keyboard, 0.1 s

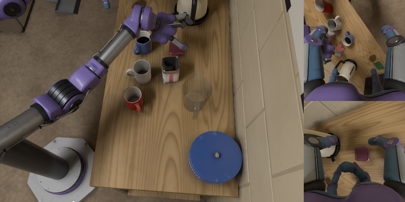R 68 970 743, 53 80 30, -68 60 -41, 34, tips 0 -80 179, 69 0 179, 0 -26 114, -69 0 179. L -203 772 831, 17 96 -23, -99 17 -1, 195, tips 0 110 179, 110 0 179, 0 -110 179, -110 0 179. Camera 1095, -4 92 40, 100 5 0

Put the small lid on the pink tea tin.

R> f7 w2
